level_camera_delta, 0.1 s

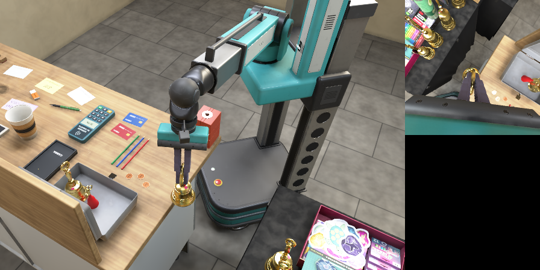R -31 820 606, -2 97 -24, -100 0 10, 10. Camera 1144, 2 73 69, 100 -3 0

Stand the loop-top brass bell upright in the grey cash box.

R445492493500517500490
